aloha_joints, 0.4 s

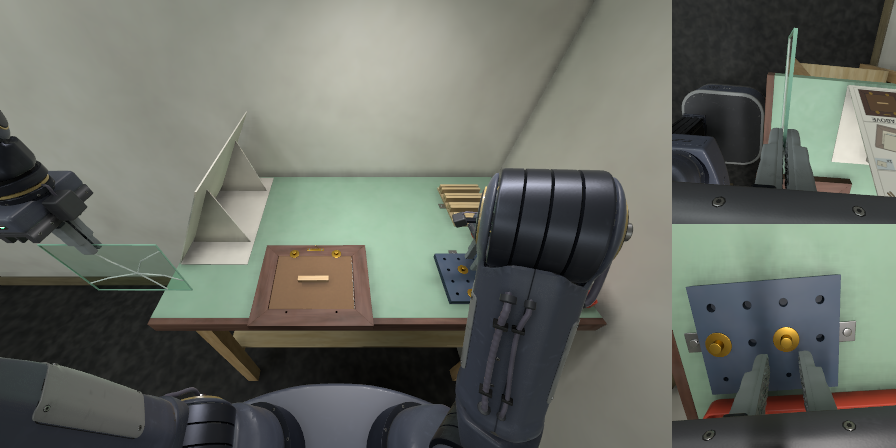R joints -38 34 -76 97 19 63 -129, 431 -356 923, 0 1 -100, 100 1 0, 26. L joints -80 11 -114 80 -6 93 55, 328 434 1111, 0 0 -100, 100 0 0, 2. Torso joints 436. Base. Head 0 46. Camera 53 0 1451, 70 0 -72, 0 -100 0
[-1.390, 0.192, -1.998, 1.403, -0.110, 1.619, 0.956, 0.02, -0.668, 0.600, -1.322, 1.695, 0.326, 1.096, -2.252, 0.23, 0.436, 0.000, 0.000, 0.000, -0.001, 0.801]

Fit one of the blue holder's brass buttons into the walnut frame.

[-1.390, 0.191, -1.996, 1.402, -0.110, 1.621, 0.957, 0.00, -0.663, 0.633, -1.321, 1.712, 0.363, 1.072, -2.260, 0.23, 0.436, 0.000, 0.000, 0.000, 0.002, 0.800]
